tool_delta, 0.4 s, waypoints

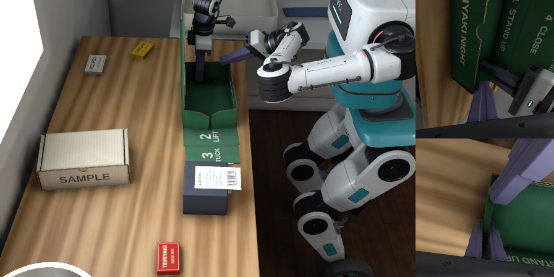R 1 999 1444, -6 100 2, 7 2 -100, 9. L 81 935 1438, -79 55 29, -62 -70 -35, 0. Base. Camera 1024, 2 66 75, 100 -3 0

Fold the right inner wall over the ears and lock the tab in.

R502500518504500500491 L515479519503502501500 B500500500
